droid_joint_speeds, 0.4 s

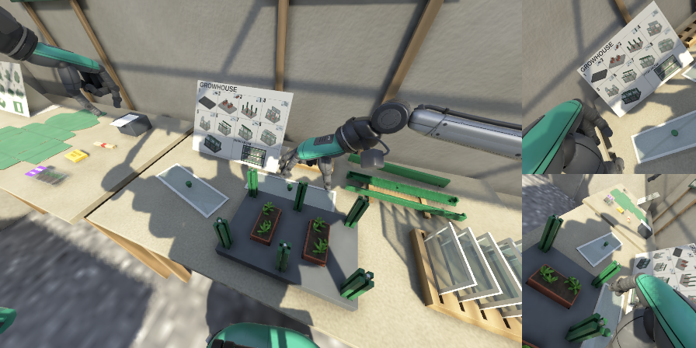R joints 98 53 -90 111 102 -51 -19, 469 -61 165, 3 5 -100, 29 96 5, 96, tips 15 -13 123, 23 106 124, 6 106 125, -10 40 66, -22 39 60. L joints 66 69 -21 87 82 -92 -11, 520 440 318, 0 0 -100, -94 34 0, 19, tips 15 -23 124, 15 -70 125, 7 -44 74, -10 -40 66, -21 -39 59. Torso joints 237. Base. Head 7 37. Camera 144 10 492, 71 9 -70, 12 -99 -2

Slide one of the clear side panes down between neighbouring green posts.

[0.09, 0.48, 0.10, 0.26, 0.25, -0.19, -0.22, 0.21, 0.000, 0.036, 0.005, 0.000, -0.038, 0.003, 0.000, -0.044, 0.000, 0.000, 0.000, 0.000, 0.000, 0.000, 0.000, 0.00, 0.00, 0.00, 0.00, 0.00, 0.00, 0.00, 0.80, 0.000, 0.000, 0.000, 0.000, 0.000, 0.000, 0.000, 0.000, 0.000, 0.000, 0.000, 0.000, 0.000, 0.000, 0.000, 0.000, 0.000, 0.000, 0.000, 0.00, 0.00]
